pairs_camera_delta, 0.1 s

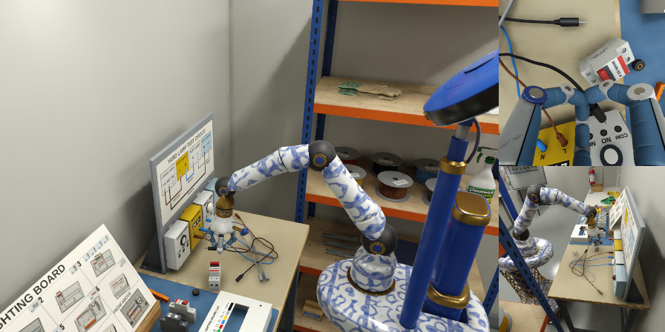R -100 301 1388, -9 92 38, -89 10 -44, 0, tips 0 0 130, 8 6 130, -8 5 130. Base. Camera 1013, 1 -89 -46

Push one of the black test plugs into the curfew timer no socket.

position x=-39 y=+14 z=+13 rotation rx=-3.1 ry=+10.1 rz=+9.7 grip=+13 thumb thumb_x=+0 thumb_y=+16 thumb_z=-14 index index_x=-20 index_y=-12 index_z=-19 middle middle_x=+21 middle_y=-13 middle_z=-20 | base forward=+0 left=+0 turn_left=+0.0
